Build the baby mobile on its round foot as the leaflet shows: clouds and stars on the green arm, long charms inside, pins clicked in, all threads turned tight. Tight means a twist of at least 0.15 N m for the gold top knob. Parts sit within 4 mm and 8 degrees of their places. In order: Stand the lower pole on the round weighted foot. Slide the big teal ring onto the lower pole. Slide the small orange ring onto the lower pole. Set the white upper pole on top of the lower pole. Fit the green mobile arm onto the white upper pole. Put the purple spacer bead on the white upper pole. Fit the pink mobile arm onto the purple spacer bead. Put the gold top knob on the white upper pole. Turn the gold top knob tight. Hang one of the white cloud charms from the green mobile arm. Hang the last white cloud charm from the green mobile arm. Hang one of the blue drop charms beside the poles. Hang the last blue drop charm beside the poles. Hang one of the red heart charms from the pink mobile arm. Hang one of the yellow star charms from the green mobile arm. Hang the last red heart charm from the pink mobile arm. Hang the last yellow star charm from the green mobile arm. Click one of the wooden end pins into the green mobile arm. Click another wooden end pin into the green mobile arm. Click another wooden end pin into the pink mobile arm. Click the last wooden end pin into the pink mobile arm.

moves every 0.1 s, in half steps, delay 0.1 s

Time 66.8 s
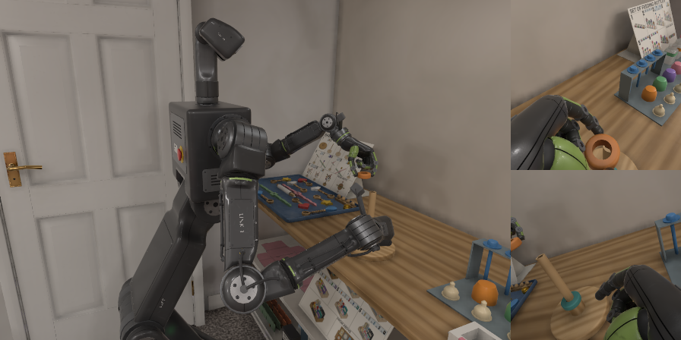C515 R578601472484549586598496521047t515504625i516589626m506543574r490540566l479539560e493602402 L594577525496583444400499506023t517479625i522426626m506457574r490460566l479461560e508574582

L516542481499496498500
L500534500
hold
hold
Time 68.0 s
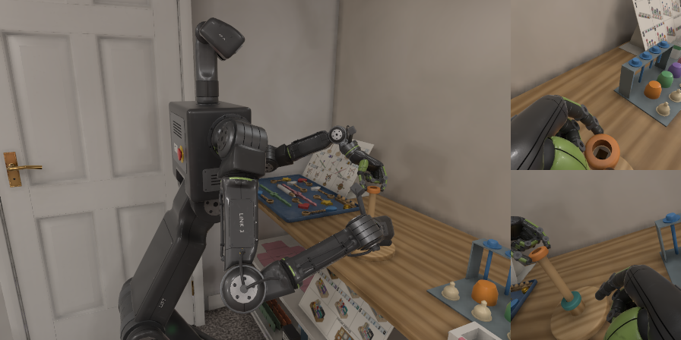C515 R578601472484549586598496521047t515504625i516589626m506543574r490540566l479539560e493602402 L598588521494583444400496504023t517479625i522426626m506457574r490460566l479461560e510576575

hold
hold
L499498503
hold
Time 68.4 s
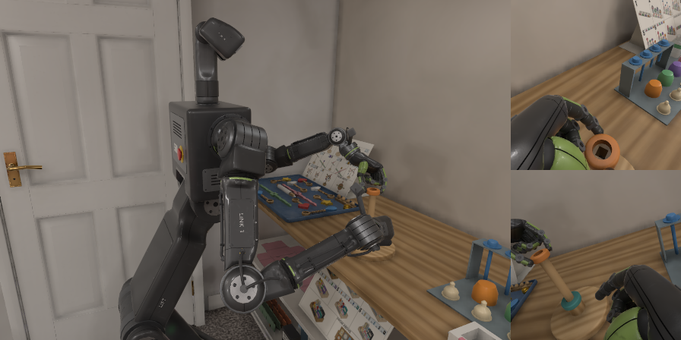C515 R578601472484549586598496521047t515504625i516589626m506543574r490540566l479539560e493602402 L598590521495583445400496504023t517479625i522426626m506457574r490460566l479461560e510576575

L498502501
L496522501
L496544501
L496554501501500502500
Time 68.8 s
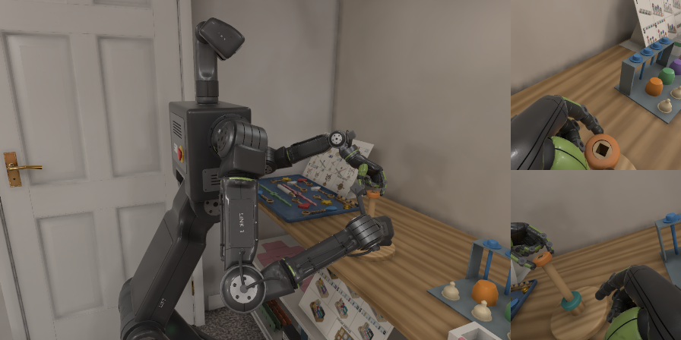C515 R578601472484549586598496521047t515504625i516589626m506543574r490540566l479539560e493602402 L598593521494583445400496504023t517479625i522426626m506457574r490460566l479461560e509577575

L496554501
L498554501
L498554501
L496556501
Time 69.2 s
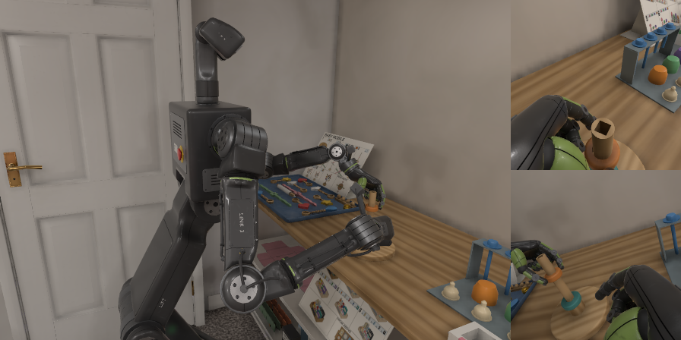C515 R578601472484549586598496521047t515504625i516589626m506543574r490540566l479539560e493602402 L598606521493583445400495504023t517479625i522426626m506457574r490460566l479461560e507582573

L496556501
L498554501
L498550501
L496542501
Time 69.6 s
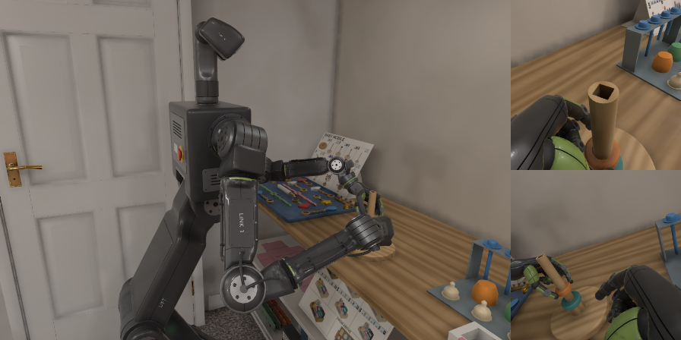C515 R578601472484549586598496521047t515504625i516589626m506543574r490540566l479539560e493602402 L598618521493583445400495504023t517479625i522426626m506457574r490460566l479461560e505586571

L496530501
L498516501
hold
hold
